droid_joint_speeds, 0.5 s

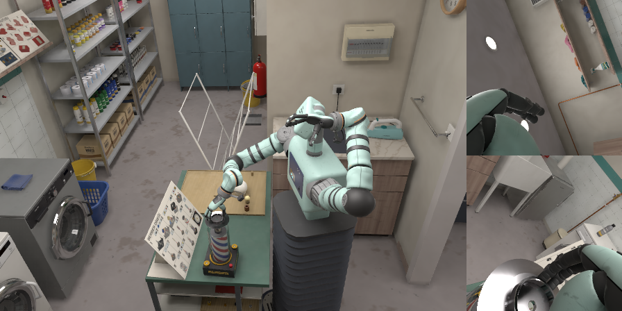R joints 60 19 -49 107 76 -124 102, 439 34 1182, -1 0 -100, 97 26 -1, 49, tips 14 7 105, 17 68 105, 3 69 105. L joints 159 92 -54 125 138 -133 52, 156 260 1710, 81 55 -21, -58 69 -44, 81, tips 13 10 103, 18 -89 104, 3 -90 105. Torso joints 442. Base. Camera 511 1226 2340, -11 -81 -57, -98 17 -6

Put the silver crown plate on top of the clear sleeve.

[-0.04, -0.02, -0.05, -0.03, -0.10, 0.08, -0.04, 0.57, 0.000, 0.000, 0.000, 0.000, 0.000, 0.000, 0.000, 0.000, 0.000, -0.01, 0.01, 0.01, 0.00, 0.00, 0.01, -0.01, 0.00, 0.000, 0.000, 0.000, 0.000, 0.000, 0.000, 0.000, 0.000, 0.000, 0.000, 0.000, 0.000, 0.000]
